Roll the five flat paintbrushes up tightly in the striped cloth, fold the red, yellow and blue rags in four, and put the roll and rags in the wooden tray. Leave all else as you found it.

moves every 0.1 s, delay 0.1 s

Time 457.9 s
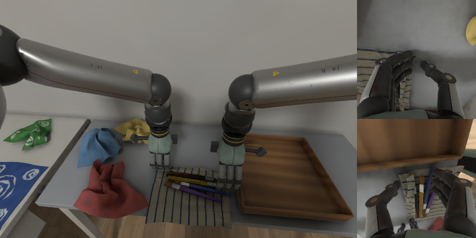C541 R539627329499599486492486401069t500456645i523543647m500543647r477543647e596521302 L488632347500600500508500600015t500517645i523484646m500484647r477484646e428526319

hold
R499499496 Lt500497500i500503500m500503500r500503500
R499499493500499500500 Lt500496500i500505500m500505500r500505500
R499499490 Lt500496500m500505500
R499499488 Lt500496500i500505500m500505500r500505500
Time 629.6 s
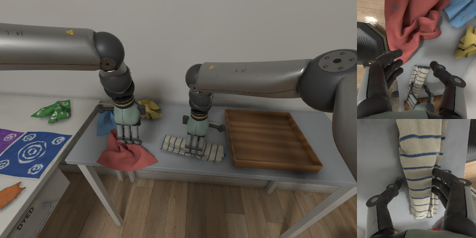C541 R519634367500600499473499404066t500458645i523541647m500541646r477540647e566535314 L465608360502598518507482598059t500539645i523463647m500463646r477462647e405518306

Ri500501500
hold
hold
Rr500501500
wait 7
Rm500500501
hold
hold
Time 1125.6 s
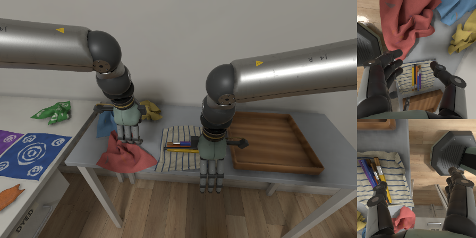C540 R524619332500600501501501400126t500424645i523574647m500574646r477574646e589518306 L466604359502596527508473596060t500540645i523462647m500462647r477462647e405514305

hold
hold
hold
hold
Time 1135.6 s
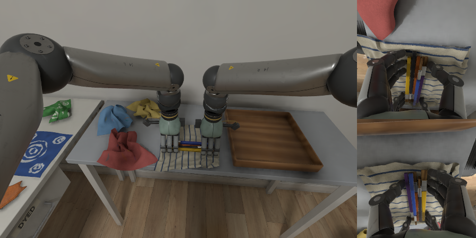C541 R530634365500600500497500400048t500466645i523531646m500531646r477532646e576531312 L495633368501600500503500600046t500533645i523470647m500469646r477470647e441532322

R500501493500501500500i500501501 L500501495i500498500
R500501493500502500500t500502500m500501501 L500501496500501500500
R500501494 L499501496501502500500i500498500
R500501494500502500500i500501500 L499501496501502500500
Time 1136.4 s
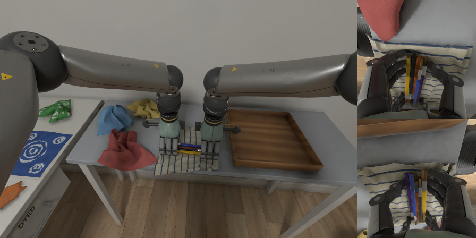C541 R530634361500600500493500400047t500466645i523532647m500531647r477532646e579531312 L495633365501600500507500600046t500533645i523469646m500469646r477469646e440531322

R499501493500501500500 L499501495500502500500
R499501495500501500500
R500501496 L499501497t500499500
hold
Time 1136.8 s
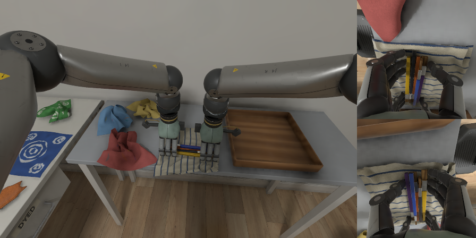C541 R529634359500600500490500400048t500467645i523532647m500532647r477532646e580531311 L495633364501600500510500600046t500533646i523468647m500469646r477469647e439531322

Rt500501499
Lt500499499
hold
hold
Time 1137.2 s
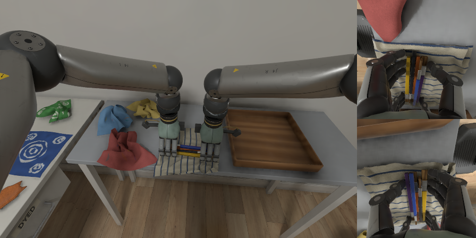C541 R529634359500600500490500400048t500467645i523532647m500532647r477532646e580531311 L495633364501600500510500600045t500533645i523468647m500469646r477469647e439531322

Li500500501
hold
R500501497 Lt500501500
R500501495t500500501 L500501498r500499500
R500501495 L499500497
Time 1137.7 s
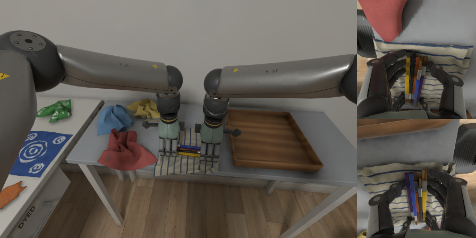C541 R529634359500600500490500400048t500467644i523532647m500532646r477532646e580531311 L495633364501600500510500600045t500532645i523469647m500469646r477469647e439531322

R500501496 Li500499500
R500501496 L500501498
hold
Li500498500
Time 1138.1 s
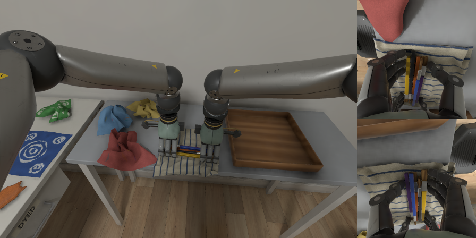C541 R529634357500600500490500400049t500466645i523532647m500532647r477532646e581531311 L494633363501600500510500600046t500533645i523470647m500469646r477468647e439531322

hold
hold
Lr500500501
Lr500500501
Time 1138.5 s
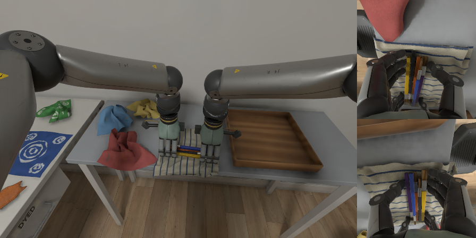C541 R529634357500600500490500400049t500466645i523532647m500532647r477532646e581531311 L494633363501600500510500600046t500533645i523469647m500469646r477468647e439531322

Rt500502499 Lr500501500
R501500498 L500500499
R501499498 L500498499i500501500
R500497498t500501500 L500497499
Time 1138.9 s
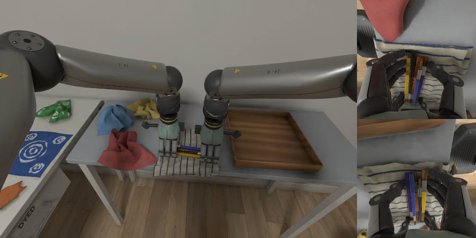C541 R529634357500600500490500400048t500467645i523532647m500532647r477532646e581530311 L494633363501600500510500600046t500533645i523469647m500469646r477469647e439531322

R500496498i500499500 L500496499
R500496499m500499500 L500496499
Rt500500501
Rt500499500
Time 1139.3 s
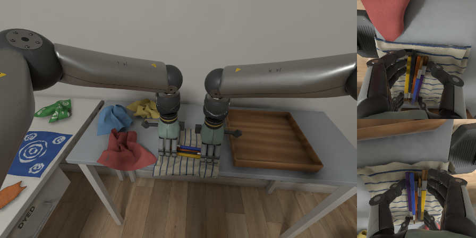C541 R529633357500600500490500400048t500467645i523532647m500533647r477532646e582530311 L494632363501600500510500600046t500533645i523469647m500469646r477469647e439530322

hold
hold
Rt500499500i500501500m500501500 Lt500501500i500499500m500499500r500499500
Rt500496500i500504500m500504500r500504500 Lt500504500i500495500m500495500r500495500
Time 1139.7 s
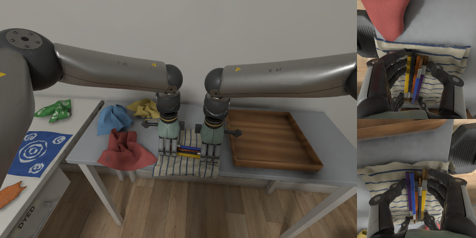C541 R529633357500600500490500400048t500466645i523532647m500532647r477532646e582530311 L494632363501600500510500600046t500533645i523469647m500469646r477469647e439530321

Rt500494500i500506500m500506500r500506500 Lt500507500i500493500m500493500r500493500
Lt500506500
hold
hold
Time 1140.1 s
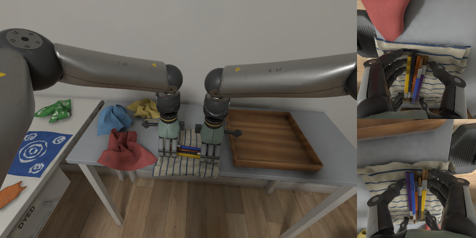C541 R529633357500600500490500400059t500461645i523537647m500537647r477538646e582530311 L494632363501600500510500600058t500539645i523463647m500463646r477463647e439530322

hold
R500497499 L500497499
R500494499 L500494499
R500488498 L500488498
R500483497 L499483497
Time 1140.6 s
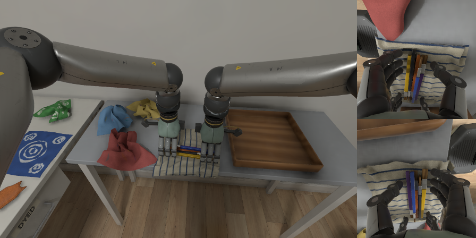C541 R529631357500600500490500400060t500461645i523538647m500538647r477538646e582529310 L494631363501600500510500600059t500539645i523463647m500463646r477462647e439529321

R500482493504500500500 L498482492504500500500
R500484488509500500500 L496485487509499499500
R500488485513500500500 L495489482512499497500
R500491483515500500500 L495492479514499497500
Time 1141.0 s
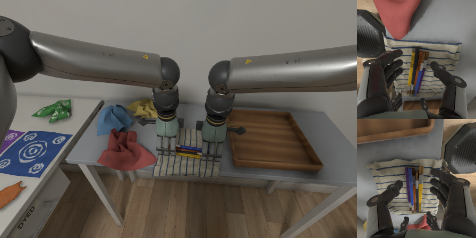C541 R529624354499600509490509401060t500461645i523538647m500538647r477538646e586525308 L494624359502600509509491599059t500540645i523463647m500463646r477462647e434525319

R500493481516500500500 L494494477515499497500
R500493481516500500500 L495494477515499497500
R500495481515499500500 L495496477515499497500
R500498482516499500500e502494496 L494498478515499497500e492495495
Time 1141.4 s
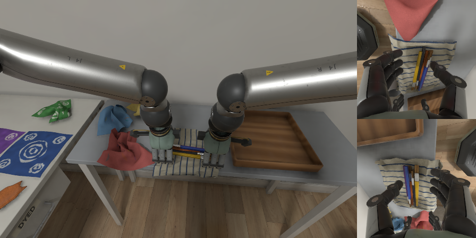C541 R530622347499595532490532406060t500461645i523538647m500538647r477538646e594521304 L491621351506595531507468595059t500540645i523463647m500463646r477462647e423521316

R500503482516500500500 L495502480515499497500e499498499
R500506482516501500500 L495506482515499497500e506501502
R500510484515501500500 L496510483515499497500e515504506
R500513484516501500500 L496512484516499497500
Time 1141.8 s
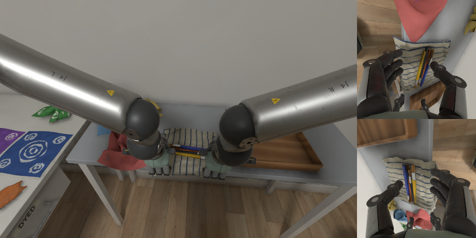C541 R530623340499585553490553416060t500461645i523538647m500538647r477538646e592519303 L489622343509585552503447585059t500540645i523462647m500463646r477462647e422520315

R501513485515501499500 L497512485515499497500
R500512486513501500500e451506514 L497511486513499498500
R499508489510501500500e452500509 L498507490510500499500e542506507
R500504493506501500500e463498504 L499504494506500499500e532500502
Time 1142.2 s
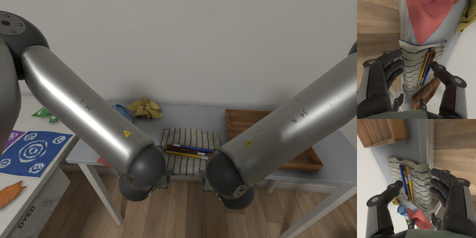C541 R530628334499572569489569428060t500461645i523538647m500538647r477538646e576522309 L488628338511572568500431573059t500540645i523462647m500463646r477462647e437523319

R500502496503500500500e480499501 L499502496503499499500e519498500
hold
hold
hold
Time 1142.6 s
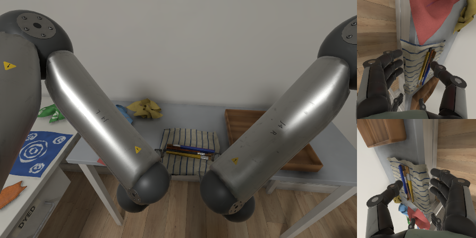C541 R530629333499569572488572431060t500461645i523538647m500538647r477538646e565521310 L488629337512569571499428570059t500540645i523462647m500463646r477462647e447523320

R500502499e497500500 L500501499e502500499
R501505499e494500500 L500505499e505500500
R502509500 L500510500e505506502
R502513502500501500500 L501515502
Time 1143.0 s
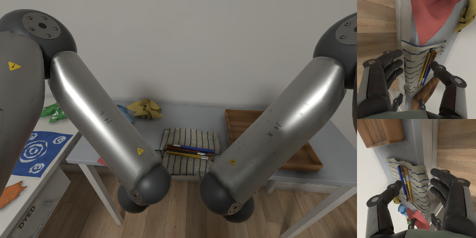C541 R530631334500569572488572431060t500461645i523538647m500538647r477538646e564521310 L488630337512569571499428570059t500540645i523462647m500463646r477462647e449523320

R502516505 L501519506
R501516507 L501519509
R501512510 L501513512
R501506511 L502506513e476510503
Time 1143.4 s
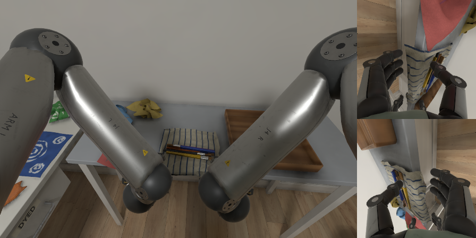C541 R531638336500569572488572431060t500461645i523538647m500538647r477538646e564527312 L489638340511569571499428570059t500540645i523462647m500463646r477462647e448530322

R501502509 L502501510500501500500e475510502
R501500505e516505500 L501500506e480509502
Re513505500 L501500502e489506501
Le495503500
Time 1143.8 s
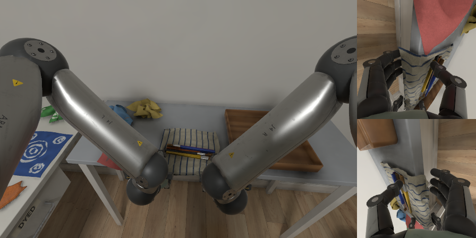C541 R532639341500569572488572432060t500461645i523538647m500538647r477538646e570529312 L489640345511569571500428570059t500540645i523462647m500463646r477462647e440534323

hold
hold
hold
L500499499
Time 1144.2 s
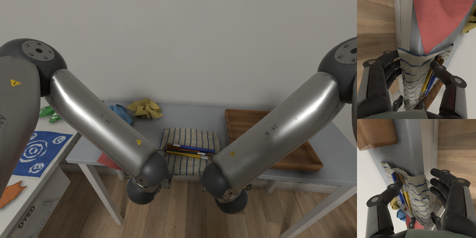C541 R532639340500569572488572431060t500461645i523538647m500538647r477538646e571529312 L489639345512569571500428570059t500540645i523462647m500463646r477462647e439534323

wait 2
R499499499 L500498499
R499497500 L500496499
R499494500500499500500 L500493498
R500491500 L500490498
